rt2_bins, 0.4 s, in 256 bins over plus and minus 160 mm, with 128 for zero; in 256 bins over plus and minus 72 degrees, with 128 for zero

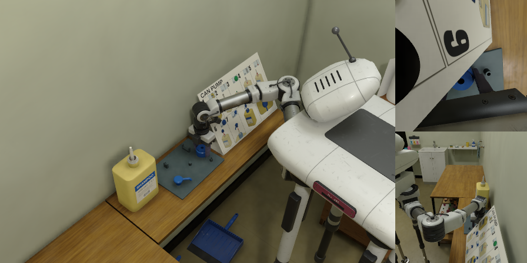R 669 85 27, 0 -1 -100, -99 -16 0, 53. Base. Camera -325 920 1377, 56 -46 -69, -64 -77 -1

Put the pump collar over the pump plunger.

0 127 130 147 128 128 128 145 128 128 128
